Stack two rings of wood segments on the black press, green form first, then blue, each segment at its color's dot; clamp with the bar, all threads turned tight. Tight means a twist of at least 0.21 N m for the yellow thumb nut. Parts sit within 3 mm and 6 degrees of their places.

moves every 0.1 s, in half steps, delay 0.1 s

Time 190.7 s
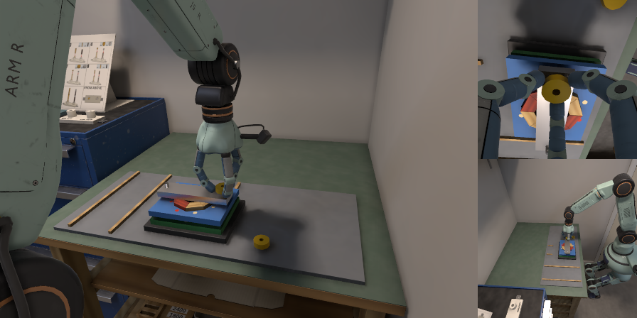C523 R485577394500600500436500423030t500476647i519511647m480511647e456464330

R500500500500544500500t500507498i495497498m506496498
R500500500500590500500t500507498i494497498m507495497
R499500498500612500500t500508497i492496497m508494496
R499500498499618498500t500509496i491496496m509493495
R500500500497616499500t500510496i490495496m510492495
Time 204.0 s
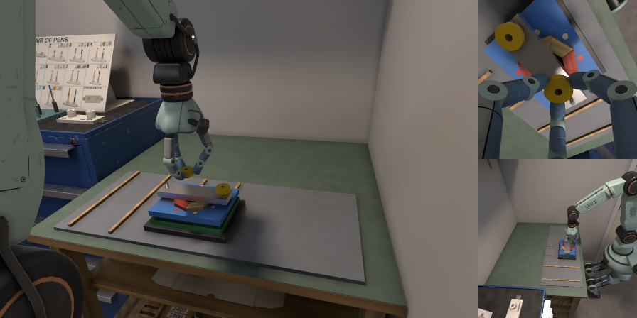C523 R466566396500600501402501480026t500480646i519511646m482511646e450460321

R461502524500404500500
R459506525501406502500
R461512524501412502500
R469524518500428500500
R477530513500448500500
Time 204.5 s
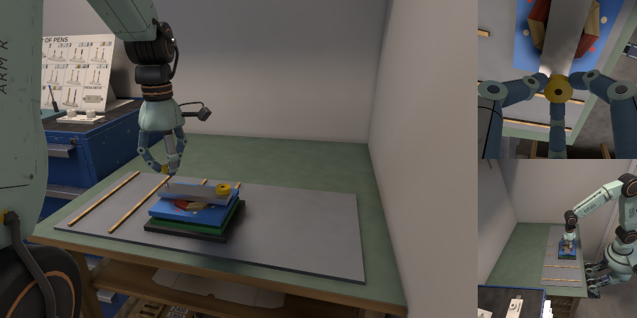C523 R455568403500600501452501412026t500480646i519511646m482511646e449462326

R488520508501474502500
hold
R502500499t500509497i489494495m510494496
R502500499502500499500t500507497i491495496m508495497
R500500500
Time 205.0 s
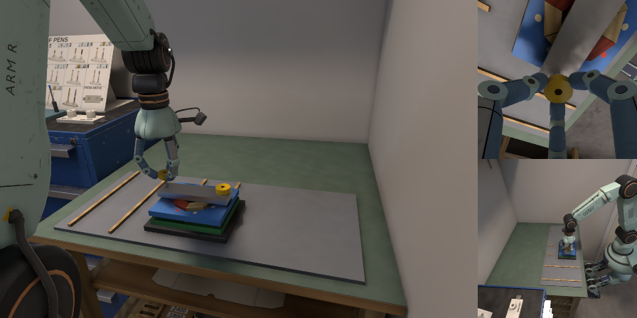C523 R453572404499600501468501405026t500480646i519511646m481511646e449463330

Ri492494496m509495496
hold
R501502502
R502504503
R502506503501500502500
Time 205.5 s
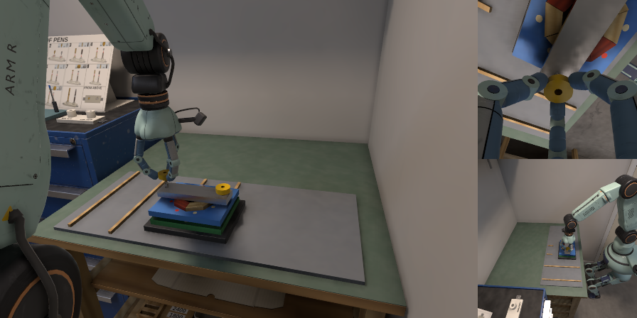C523 R453572404500600502468502405026t500480646i519511646m481511646e449463330

R501508502
R499508498
R499510498
R500510500
R500510500
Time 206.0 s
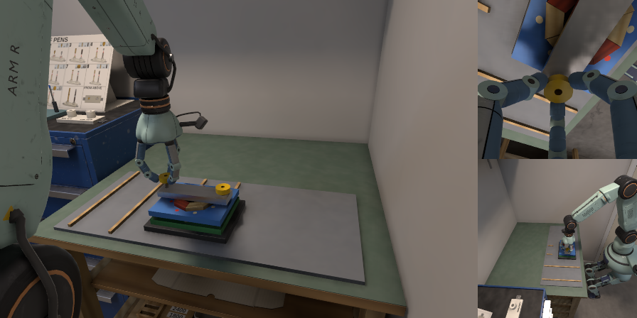C523 R453574404499600502468502405026t500480646i519511646m481511646e449463331

R500508500
R500506500500508500500
R500504500500550500500
R500502500500594500500
R500500500498612501500
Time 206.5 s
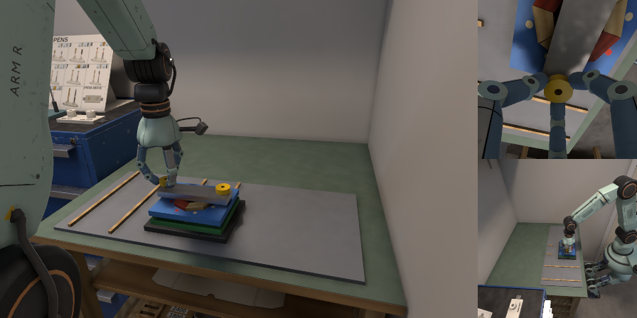C523 R453576404500600502444502417026t500480646i519511646m481512646e449464332

R501500502498616501500t500509496i489494495m511493495
R501500502500616500500t500510496i487494494m512492494
R500498500501616502500t500510496i486493494m512491494
R500498500501616502500
R501500502498614501500
